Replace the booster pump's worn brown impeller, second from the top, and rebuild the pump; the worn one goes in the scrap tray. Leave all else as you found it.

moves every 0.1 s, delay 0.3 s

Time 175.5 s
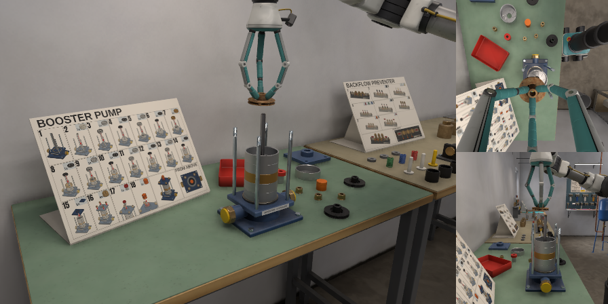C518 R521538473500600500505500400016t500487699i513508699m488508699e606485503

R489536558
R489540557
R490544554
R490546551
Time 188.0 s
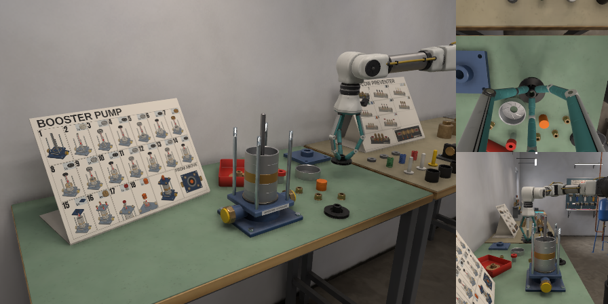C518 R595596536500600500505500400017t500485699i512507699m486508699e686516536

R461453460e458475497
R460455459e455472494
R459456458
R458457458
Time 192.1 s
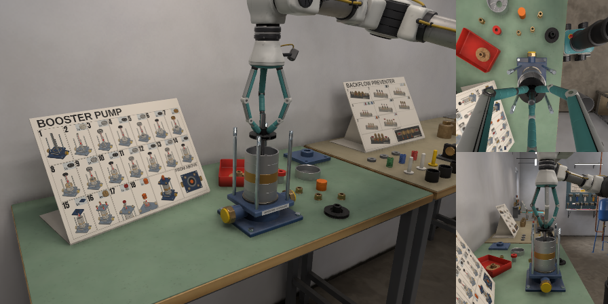C518 R523559466500600500505500400017t500485699i512507699m486508699e606493506

R500514498
R500509499
hold
hold
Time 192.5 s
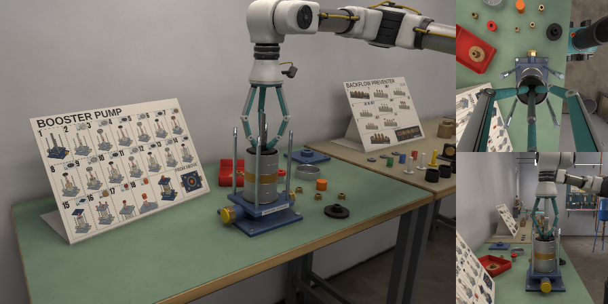C518 R523568466500600500505500400017t500485699i512507699m486508699e606498507

hold
Rt500503499i495497498m505497498
Rt500501500i498499500m502499500
Rt500499500i501500500m499500500
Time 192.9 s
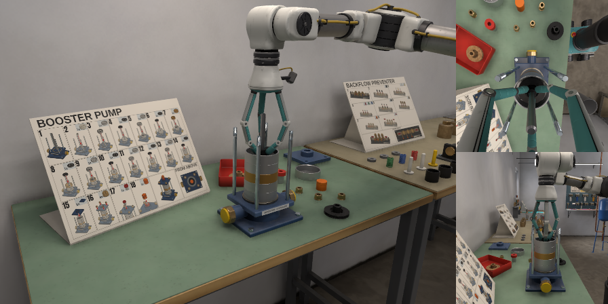C518 R523571466500600500505500400017t500485699i512507699m486508699e606499507

Rt500499500i501501500m499501500
Rt500498500i502501500m499501500
Rt500497500i502501500m498501500
Rt500496500i503502500m497502500
Ri503502500
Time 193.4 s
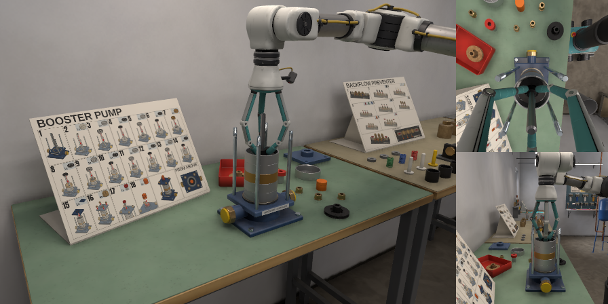C518 R523571466500600500505500400020t500484699i513508699m485508699e606499507

Rt500498500i503501500
Rt500498500
R500498498i502500500
R500492498
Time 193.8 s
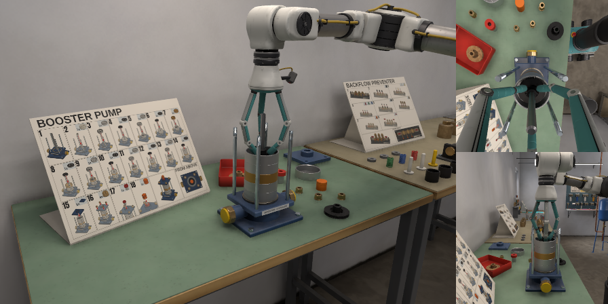C518 R523571466500600500505500400027t500480699i516510699m482510699e606499507

R500483498t500497500i503502500m497502500
R500471498t500491500i508505500m492505500
R500461498t500486500i512507500m488507500
R500452498t500484500i515509500m486508500e499476492
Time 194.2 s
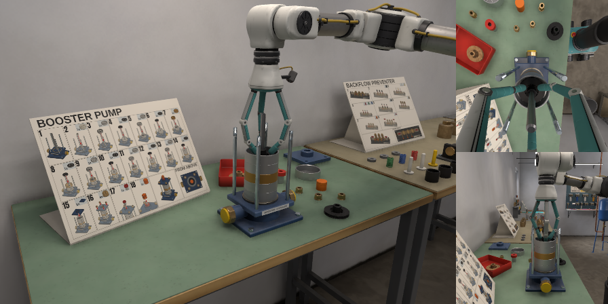C518 R523570466500600500505500400030t500478699i519510699m481511699e606499507

R500448499t500483500i515509500m485509500e501472491
R501450499t500483500i516509500m484509500
R502458500500500499500t500487500i512507500m488507500
R505469506
